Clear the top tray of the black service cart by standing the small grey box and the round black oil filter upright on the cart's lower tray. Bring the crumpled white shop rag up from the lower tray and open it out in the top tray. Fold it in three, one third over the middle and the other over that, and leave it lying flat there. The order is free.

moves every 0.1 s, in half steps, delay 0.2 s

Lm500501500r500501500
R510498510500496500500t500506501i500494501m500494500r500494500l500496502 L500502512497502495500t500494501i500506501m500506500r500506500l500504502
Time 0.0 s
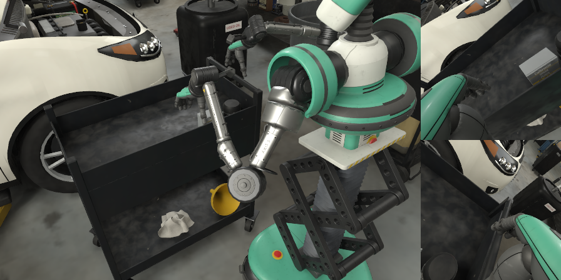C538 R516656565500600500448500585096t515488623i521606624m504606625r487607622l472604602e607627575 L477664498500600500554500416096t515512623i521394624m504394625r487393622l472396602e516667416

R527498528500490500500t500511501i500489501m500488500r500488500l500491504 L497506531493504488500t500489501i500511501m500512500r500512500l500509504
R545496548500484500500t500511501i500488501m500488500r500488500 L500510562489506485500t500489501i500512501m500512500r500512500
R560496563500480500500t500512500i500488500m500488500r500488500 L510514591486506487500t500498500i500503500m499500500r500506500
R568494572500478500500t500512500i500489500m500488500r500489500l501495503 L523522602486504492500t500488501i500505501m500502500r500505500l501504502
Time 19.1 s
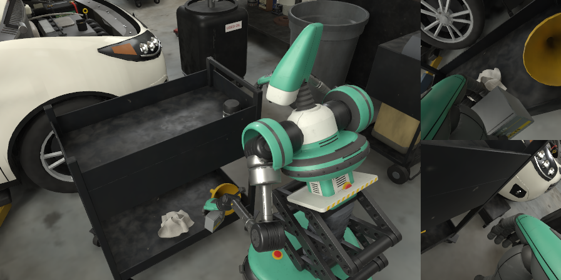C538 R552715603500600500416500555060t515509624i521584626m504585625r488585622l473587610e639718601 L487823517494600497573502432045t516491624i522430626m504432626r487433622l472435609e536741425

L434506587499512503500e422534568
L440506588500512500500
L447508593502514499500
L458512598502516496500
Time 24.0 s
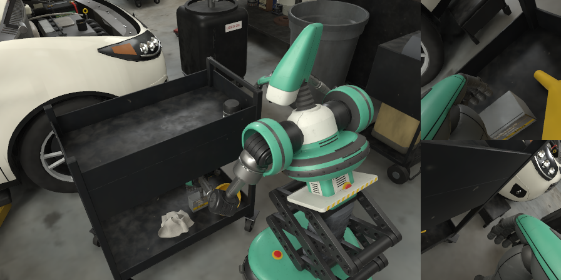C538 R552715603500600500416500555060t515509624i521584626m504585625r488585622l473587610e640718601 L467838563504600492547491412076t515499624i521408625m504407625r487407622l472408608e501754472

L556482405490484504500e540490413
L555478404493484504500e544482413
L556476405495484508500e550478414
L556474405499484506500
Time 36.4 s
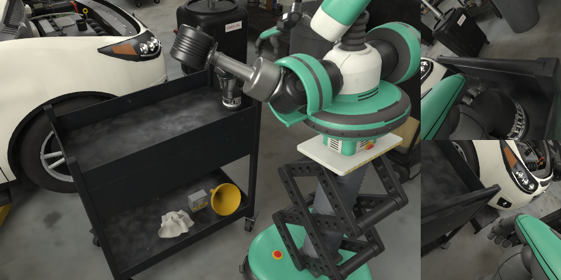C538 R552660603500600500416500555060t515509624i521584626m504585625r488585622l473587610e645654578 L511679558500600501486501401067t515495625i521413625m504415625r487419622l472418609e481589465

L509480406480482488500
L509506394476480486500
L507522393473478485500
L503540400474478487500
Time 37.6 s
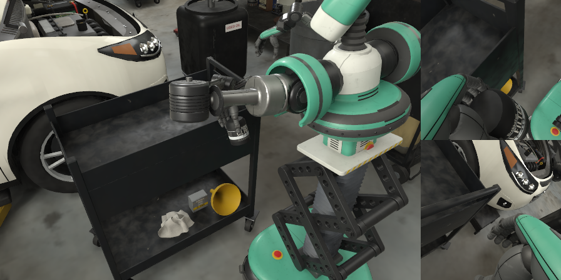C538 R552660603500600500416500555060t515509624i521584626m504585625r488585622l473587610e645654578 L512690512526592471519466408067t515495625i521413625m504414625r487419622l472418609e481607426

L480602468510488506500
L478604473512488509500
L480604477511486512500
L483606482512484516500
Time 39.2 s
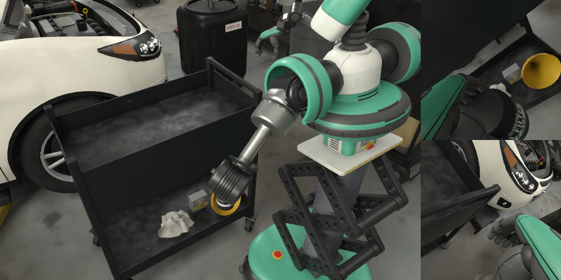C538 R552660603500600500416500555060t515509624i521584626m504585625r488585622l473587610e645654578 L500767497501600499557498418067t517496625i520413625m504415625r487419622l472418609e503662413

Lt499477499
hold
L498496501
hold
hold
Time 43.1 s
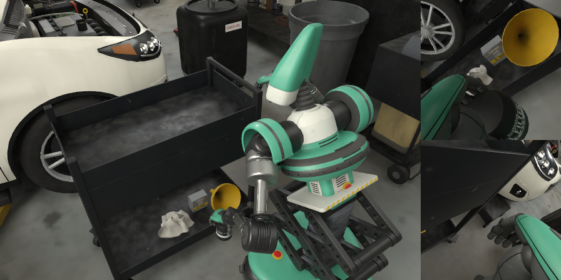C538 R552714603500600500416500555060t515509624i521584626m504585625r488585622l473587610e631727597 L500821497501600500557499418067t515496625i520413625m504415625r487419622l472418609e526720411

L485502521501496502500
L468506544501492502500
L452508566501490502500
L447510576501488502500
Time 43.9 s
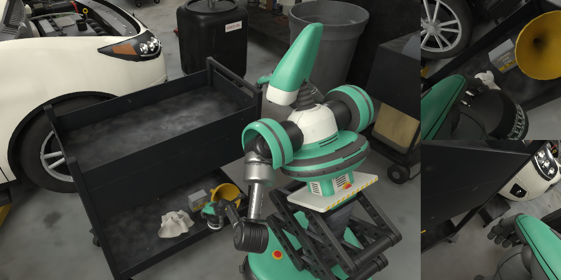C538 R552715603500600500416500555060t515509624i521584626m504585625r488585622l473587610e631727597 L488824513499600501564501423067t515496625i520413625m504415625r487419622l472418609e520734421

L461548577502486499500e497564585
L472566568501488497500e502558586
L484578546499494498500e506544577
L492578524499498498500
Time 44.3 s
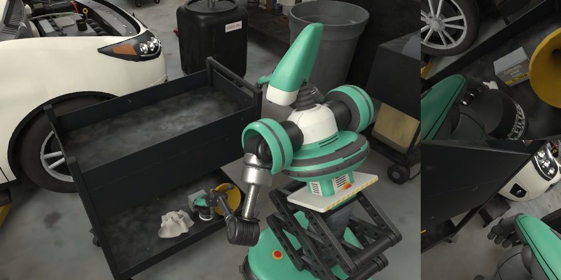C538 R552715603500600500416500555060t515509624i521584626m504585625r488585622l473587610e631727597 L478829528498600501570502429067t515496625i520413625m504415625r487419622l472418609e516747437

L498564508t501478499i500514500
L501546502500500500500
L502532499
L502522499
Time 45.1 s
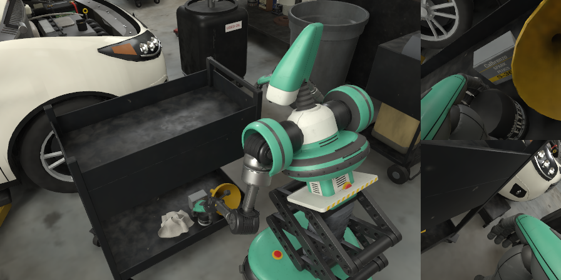C538 R552715603500600500416500555060t515509624i521584626m504585625r488585622l473587610e631727596 L475851536500600500573500432067t515496625i521413626m504415625r487419622l472418609e519756453

hold
Lt501489500i500507500m500504500
L499502498t500499500i500500501m500501500
R499500498 Lt500501500i500499500m500499500r500499500l500499500
Lt500501500i500498500m500498500r500498500l500498500
Lt500501500i500498500m500497500r500497500l500497500
Lt500502500i500497500m500497500r500496500l500496500
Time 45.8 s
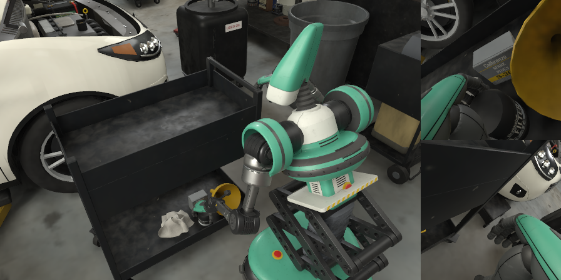C538 R552715603500600500416500555060t515509624i521584626m504585625r488585622l473587610e631727596 L475851536500600500573500432070t515498624i521412626m504414625r487419622l472418609e519756453

Lt500508500i500492500m500489500r500487500l500491499
Lt500508500i500491499m500488500r500485500l500488496
Lt500505500r500487499
Lr500493499l500494497
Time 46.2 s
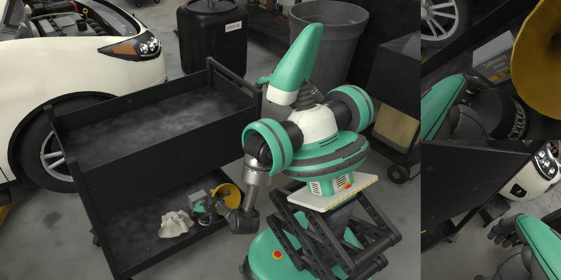C538 R552715603500600500416500555060t515509624i521584626m504585625r488585622l473587610e631727596 L475851536500600500573500432082t515503624i521406626m504407625r487410622l472410609e519756453

Li500498500l500498499
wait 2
L500498500
L500490500
L500474500
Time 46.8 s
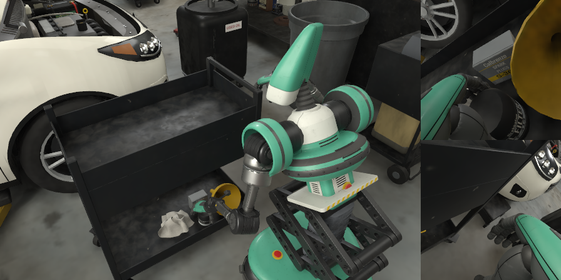C538 R552715603500600500416500555060t515509624i521584626m504585625r488585622l473587610e631727596 L475851536500600500573500432091t515506624i521400625m504400625r487400621l472402605e519756453

L500460500
L501452497
L499450498
L500454500
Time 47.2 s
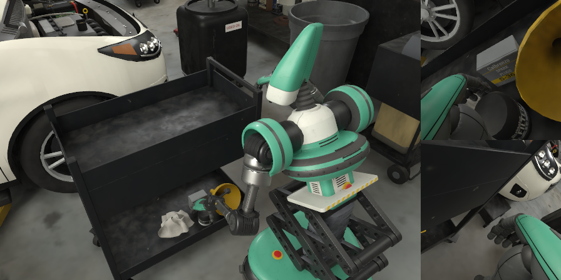C538 R552715603500600500416500555060t515509624i521584626m504585625r488585622l473587610e631727596 L475847536500600500573500432091t515506624i521400625m504400625r487400621l472402605e518755450

L498466501
hold
hold
hold
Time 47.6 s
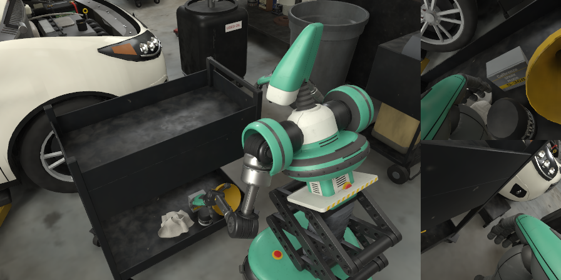C538 R552715603500600500416500555060t515509624i521584626m504585625r488585622l473587610e631727596 L475838536500600500573500432091t515506624i521400625m504400625r487400621l472402605e517753446

hold
hold
L501500497
hold
hold
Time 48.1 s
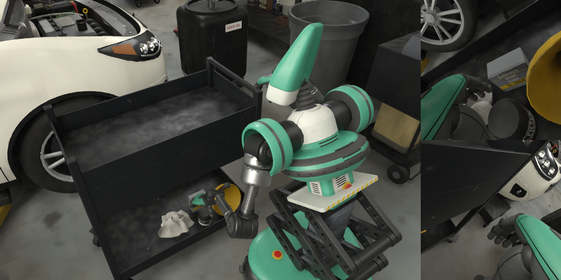C538 R552715603500600500416500555060t515509624i521584626m504585625r488585622l473587610e631727596 L475838536500600500573500432091t515506624i521400625m504400625r487400621l472402605e517752446

hold
L472494497500492500500t500494500i500506500m500506500r500507500l500513504
L440488491501484502500t500489500i500511500m500512500r500512500e482498505
L410490481503476501500t500488500i500512500m500512500r500513500e473498510
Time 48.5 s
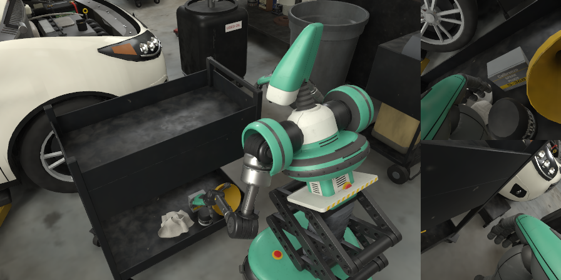C538 R552715603500600500416500555060t515509624i521584626m504585625r488585622l473587610e631727596 L475838536500600500573500432091t515506624i521400625m504400625r487400621l472402605e517752445

L398500474503470501500t500489500i500511500m500512500r500511500e475500516
L391508470503466498500t500498500i500501500m500501500r500505500l500499500
L390516465503466498500t500490500i500505500m500503500r500504500l501500500
L393522462503464498500t500497500m500503500
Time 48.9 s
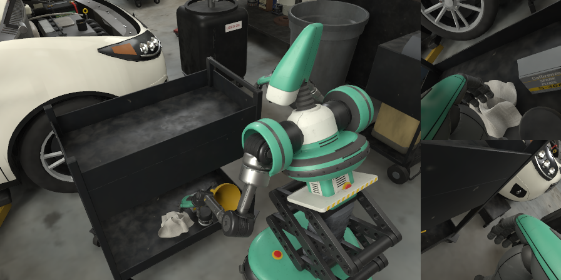C538 R552715603500600500416500555060t515509624i521584626m504585625r488585622l473587610e631727597 L457837532500600502584501446063t515493625i521414626m504414625r487415621l472415609e512752447

L396526459502464499500t500497500l500501500
L401528456502464496500t500494500i500504500m500503500
L406528456502464496500t500501500i500501500m500501500
L423528461502468496500t500501500
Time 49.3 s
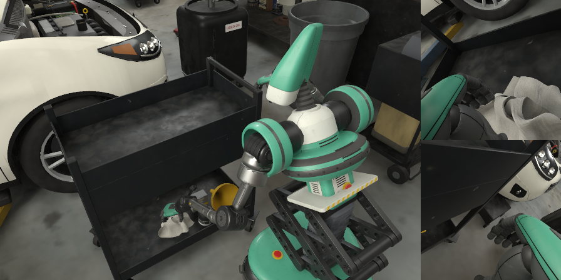C538 R552715603500600500416500555060t515509624i521584626m504585625r488585622l473587610e631727597 L437840525501600504594501466056t515488625i521417626m504417625r487417621l473415609e507753455

L446524470502476499500i500499500
L471514485500486500500
hold
L500498500500500500500
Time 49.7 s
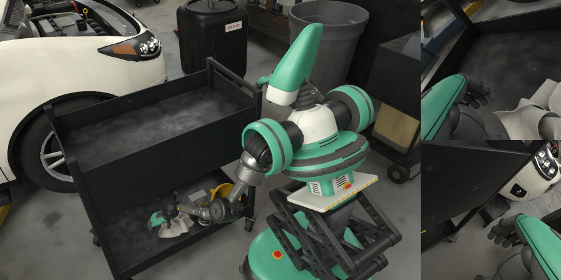C538 R552715603500600500416500555060t515509624i521584626m504585625r488585622l473587610e631727597 L421846517503600506599498488055t515488625i521418626m504418625r487417621l472415609e501753465

hold
hold
hold
L501514502496506505500
L499530503493512507500
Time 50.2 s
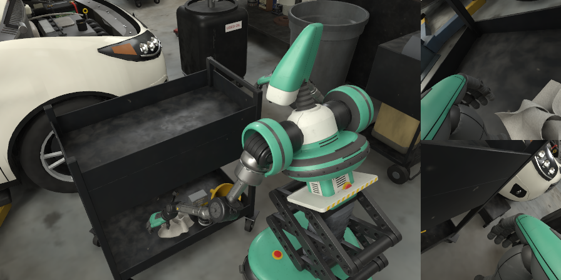C538 R552715603500600500416500555060t515509624i521584626m504585625r488585622l473587610e631727596 L420846516503600507599498489056t515489625i521418626m504418625r487417621l472415609e501753466

L499542503489516509500
L497544502489518509500
L500542504489518509500
L499534503491516508500
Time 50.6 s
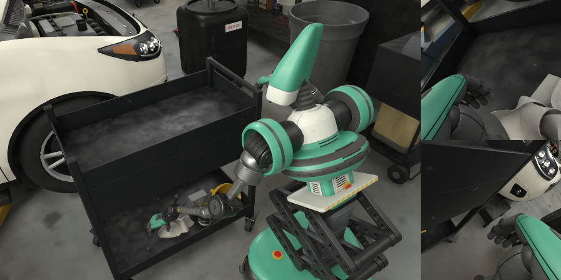C538 R552715603500600500416500555060t515509624i521584626m504585625r488585622l473587610e631727597 L420850517500600503599500484056t515489625i521418626m504418625r487417621l472415609e500753471

L504520502494510506500
hold
hold
hold
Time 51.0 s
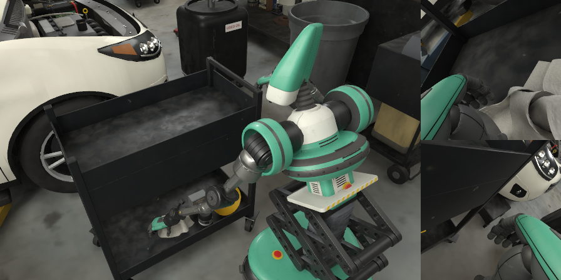C538 R552715603500600500416500555060t515509624i521584626m504585625r488585622l473587610e631727597 L420858517494600496596504472056t515489625i521418626m504418625r487417621l472415609e498752482

hold
Lt500496500i500505500m500505500r500505500l500505500
hold
Lt500495500i500505500m500505500r500505500l500505500
Lt500496500i500505500m500505500r500505500l500505500
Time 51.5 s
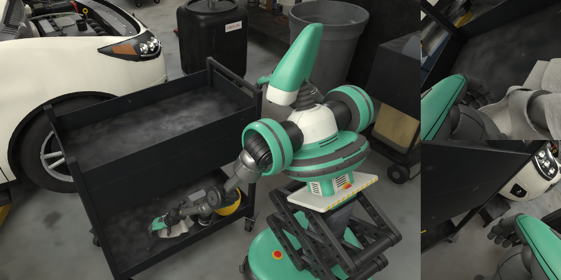C538 R552715603500600500416500555060t515509624i521584626m504585625r488585622l473587610e631727597 L420859517493600496596505472052t515487625i521420626m504420625r487420621l472418609e498752481

Lt500496500i500505500m500505500r500505500l500505500
Lt500496500i500506500m500505500r500505500l500505500
Lt500495500i500506500m500505500r500505500l500505500
Lt500495500i500506500m500505500r500505500l500505500
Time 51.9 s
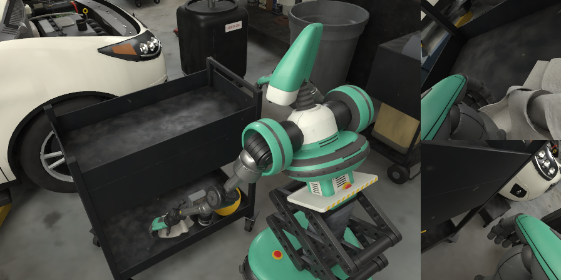C538 R552715603500600500416500555060t515509624i521584626m504585625r488585622l473587610e631727597 L420859517494600496596505472042t515483625i521426626m504426625r487425621l472423609e498752481

Lt500495500i500506500m500505500r500504500l500505500
Lt500495500i500506500m500505500r500505500l500505500
Lt500495500i500506500m500505500r500504500l500505500
Lt500494500i500506500m500505500r500504500l500505500
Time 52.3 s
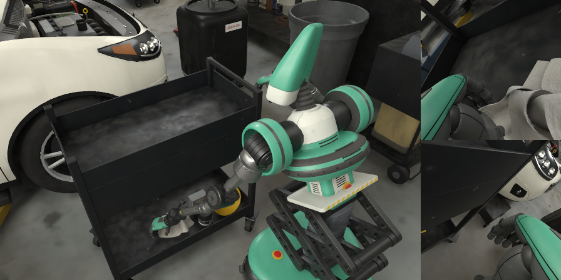C538 R552715603500600500416500555060t515509624i521584626m504585625r488585622l473587610e631727597 L420859517494600496596505472029t515477625i521434626m504432625r487431621l472430609e498752481

Lt500494500i500506500m500505500r500505500l500505500
Lt500494500i500506500m500505500l500505500
Lt499494500i500506500m500505500r500505500l500505500
Lt499494500i500506500m500505500r500505500l500505500
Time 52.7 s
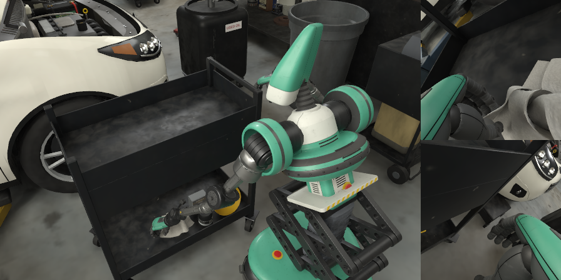C538 R552715603500600500416500555060t515509624i521584626m504585625r488585622l473587610e631727597 L420859517494600496596505472015t516470625i521441626m504438625r487437621l472436609e498752481

Lt500494500i500507500m500505500r500505500l500505500
Lt500494500i500507499m500505500r500505500l500505500
Lt500494500i500506499m500505500r500505500l500505500
Lt500493499m500506499r500505500l501505500
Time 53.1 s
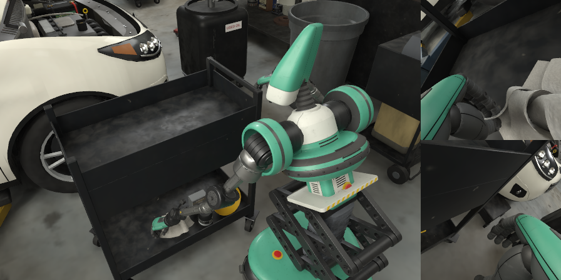C538 R552715603500600500416500555060t515509624i521584626m504585625r488585622l473587610e631727597 L420859517494600496596505472002t515463625i521448626m504444626r487443621l472442609e498752481

Lt500491499m500506499r500505500l501505500
Lt500495498i499503499m500507499r500505500l500505500
L500500500t501488496i499507498m500504498r500505500l500504500
Lt502475490i498514494m501507496
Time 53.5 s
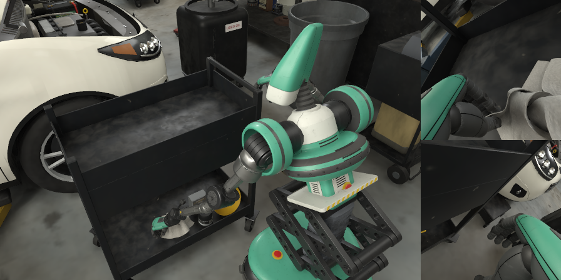C538 R552715603500600500416500555060t515509624i521584626m504585625r488585622l473587610e631727597 L420859517493600496596505472000t515463626i522448626m504447627r487449622l473448609e498752481

Lt504462483i497520491m501509495
Lt505460480i497521490m501511494
Lm501511494
hold
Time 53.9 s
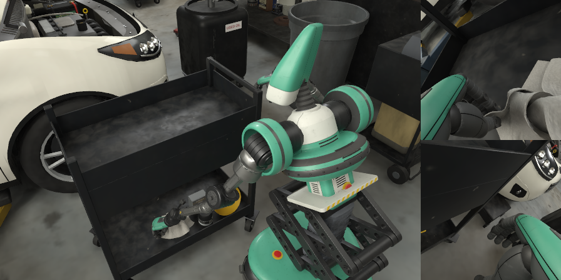C538 R552715603500600500416500555060t515509624i521584626m504585625r488585622l473587610e631727597 L420859517494600496596505472000t515462626i522448626m504448626r487453622l472451609e498752482

hold
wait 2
L496472498
L496444498
R502498499 L501420497500500500500
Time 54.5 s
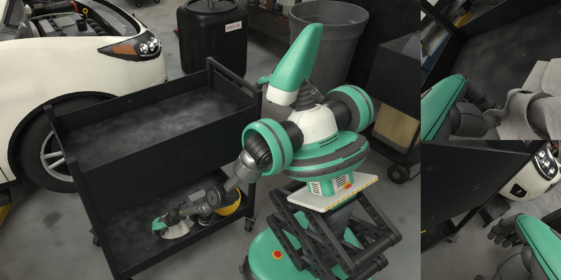C538 R552715603500600500416500555060t515509624i521584626m504585625r488585622l473587610e631727597 L420859517494600496596505472000t515461625i521448626m504448626r487453622l472451609e498752482

L504414495502498499500e509490409
L513414480502494499500e511484405
L525420461503490498500
L538430440503486498500
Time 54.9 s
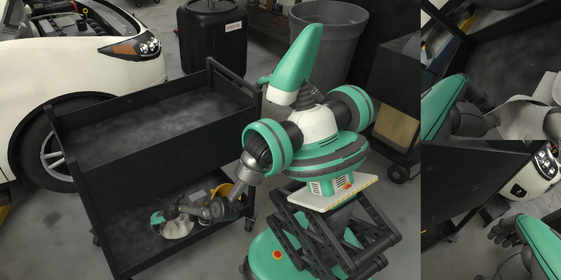C538 R552715603500600500416500555060t515509624i521584626m504585625r488585622l473587610e631727596 L420845516493600496596505473000t515461625i521448626m504448626r487453622l472451609e501753464

L544434427503482498500
L548436422503480498500
L548436422503480498500
L549434424502482499500
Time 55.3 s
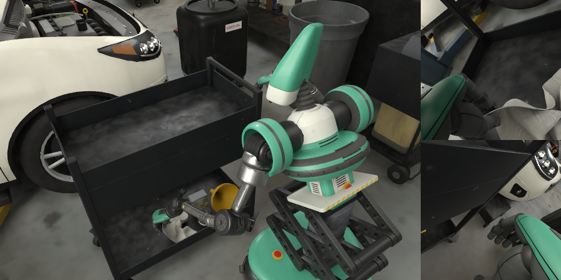C538 R552715603500600500416500555060t515509624i521584626m504585625r488585622l473587610e631727596 L427830506495600497598505481000t515461625i521448626m504448626r487453622l472451609e507749445

L549434424502482499500
L548432427502480499500e556460436
L548430429502480499500
L545426433499480498500
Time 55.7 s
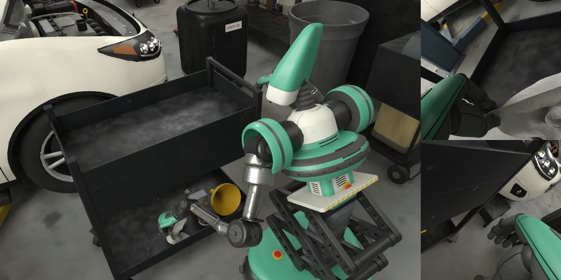C538 R552715603500600500416500555060t515509624i521584626m504585625r488585622l473587610e631727596 L436819493496600499600504492000t515461625i521448626m504448626r487453622l472451609e519742429

L545422436499478498500
L543418442498476497500
L539416446497474495500e547464473
L533428458497478495500e533470481
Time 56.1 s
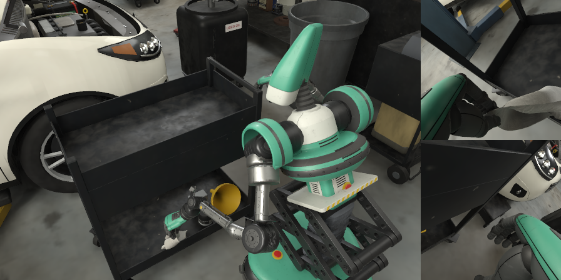C538 R552715603500600500416500555060t515509624i521584626m504585625r488585622l473587610e631727597 L446805480497600499600503505000t515461625i521448626m504448626r487453622l472451609e531734419

L525444468498482497500e524480489
L512468481499488498500
L505488492
hold
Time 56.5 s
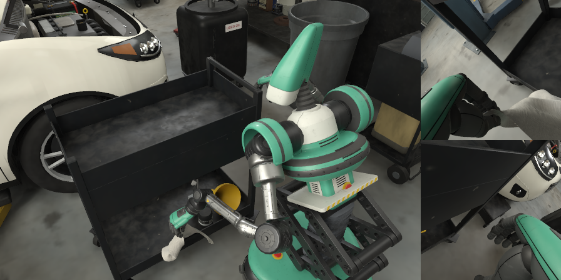C538 R552715603500600500416500555060t515509624i521584626m504585625r488585622l473587610e631727596 L455788470500600498598500522000t515460625i521447626m504448626r487453622l472451609e539728415

hold
hold
hold
R500492500e502492496 L498494501e508506509
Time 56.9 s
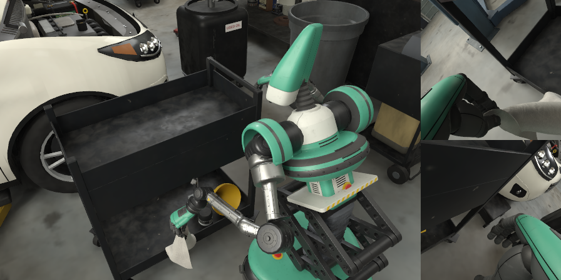C538 R552715603500600500416500555060t515509624i521584626m504585625r488585622l473587610e631727597 L456787469501600498597500524000t515460625i521447626m504448626r487453622l472451609e540728415

R502476499501500502500e507474493 L498480501e523514521
R502456496e513452487 L498462501503500501500e534512531
R502444496503500501500e513440483 L500448500e534502535
R501436497e510432482 L500438500e530492536
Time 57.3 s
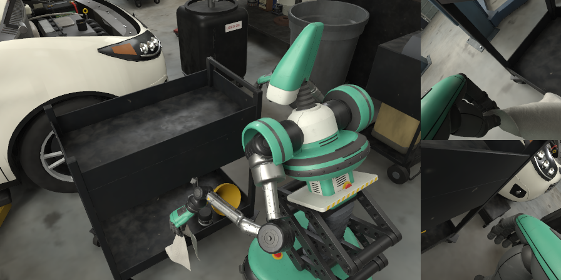C538 R552713603500600500416500555060t515509624i521584626m504585625r488585622l473587610e631725596 L455785469501600498597500524000t515460625i521447626m504448626r487453622l472451609e542729417

R501442497e512434481 L500444500e523486530
R500454500e516440481 L500454500e517478525
R501456502e515444479 L501456502e516474523
R500458500e515444479 L500456500e515472521
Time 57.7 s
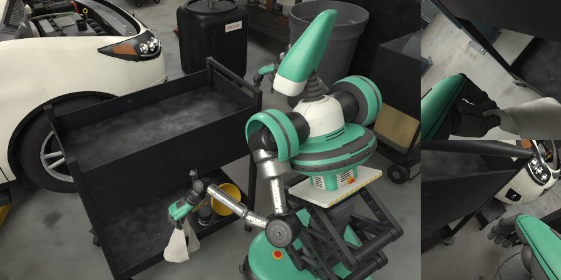C538 R552702602499600501416499555060t515509624i521584626m504585625r488585622l473587610e633712593 L455775469500600499597500524000t515460625i521447626m504448626r487453622l472451609e548728423

R500458500e515444479 L501458497e516470523
R500460500e514446480 L502458499e515470526
R500462500e511448479 L502460499e516470528
R498466501498500501500e511452480 L502462499e517470529
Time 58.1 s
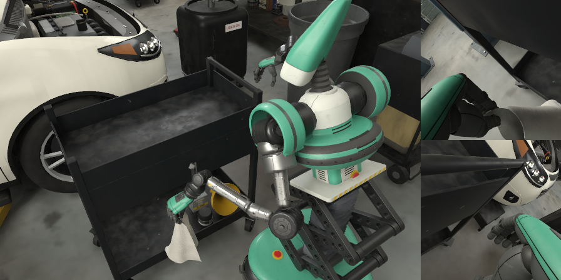C538 R552693602500600501416499555060t515509624i521584626m504585625r488585622l473587610e636700589 L455766469501600499597500524000t515460625i521447626m504448626r487453622l472451609e551723428

R499476503e512456477 L502472499497500499500e516470532
R499490503499500498500e510470481 L502486499e517480534
R500502500499500498500 L502498499e512494525
Le507504512
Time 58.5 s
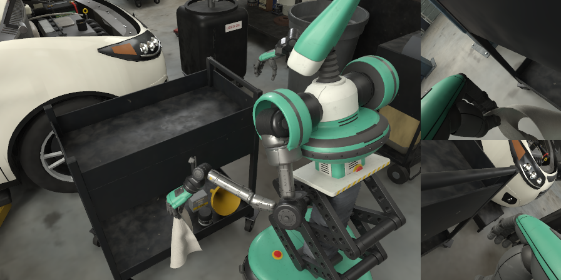C538 R552685603499600500416499555060t515509624i521584626m504585625r488585622l473587610e638690585 L455758469501600499597500524000t515460625i521447626m504448626r487453622l472451609e554717434

hold
hold
hold
hold
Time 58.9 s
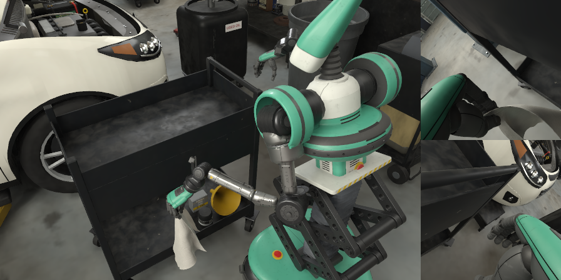C538 R552686603500600500416501555060t515509624i521584626m504585625r488585622l473587610e639689583 L456757469501600497597500524000t515460625i521447626m504448626r487453622l472451609e556716437

hold
hold
hold
hold
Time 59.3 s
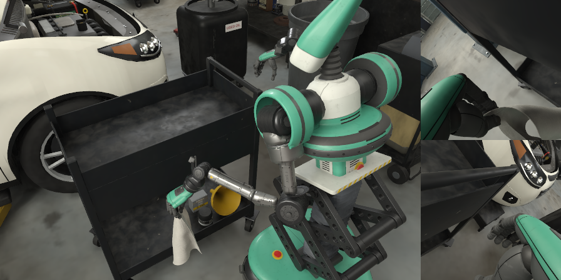C538 R552685603500600500416500555060t515509624i521584626m504585625r488585622l473587610e639689583 L456757469501600497597500524000t515460625i521447626m504448626r487453622l472451609e556716437

R500498500
hold
hold
hold
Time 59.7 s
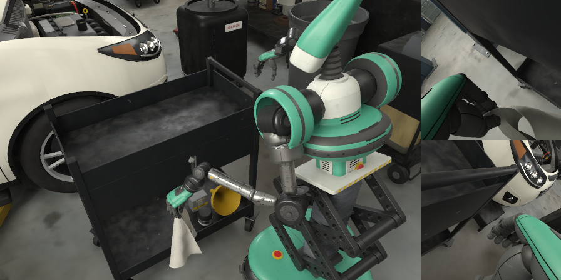C538 R552685603500600500416500555060t515509624i521584626m504585625r488585622l473587610e639689583 L456757469501600497597500524000t515460625i521447626m504448626r487453622l472451609e556716437

hold
hold
hold
hold
